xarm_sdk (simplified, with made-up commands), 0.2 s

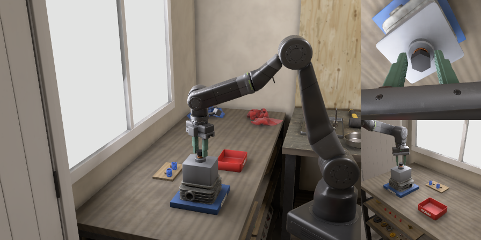R 453 303 205, 0 0 -100, -99 -10 0, 40. Base. Camera -633 1105 785, 79 -52 -31, -56 -83 -4
arm.set_servo_cartesian([452.8, 302.7, 205.2, -179.8, 0.0, -84.1])
arm.set_gripper_position(307)
base.move(0.0, 0.0, 0.0)

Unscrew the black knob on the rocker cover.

arm.set_servo_cartesian([452.9, 302.8, 205.0, -179.8, 0.0, -83.9])
arm.set_gripper_position(0)
base.move(0.1, 0.0, 0.0)
